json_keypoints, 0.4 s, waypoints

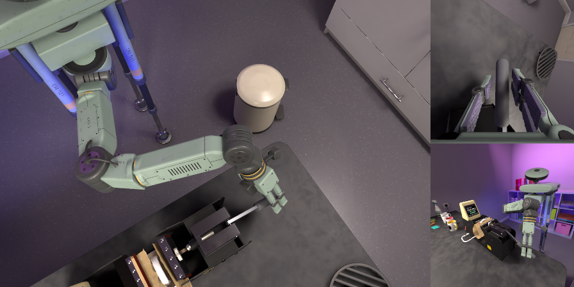R 837 244 127, 48 19 -86, 82 24 51, 36. Camera 920 19 1044, -30 18 -94, 52 85 0
{"arm": {"points": [779.3, 220.8, 230.2, 813.3, 237.2, 112.8, 859.8, 250.8, 141.8]}}

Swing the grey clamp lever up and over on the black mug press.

{"arm": {"points": [782.4, 222.3, 225.2, 824.0, 240.9, 112.5, 855.2, 250.1, 131.9]}}
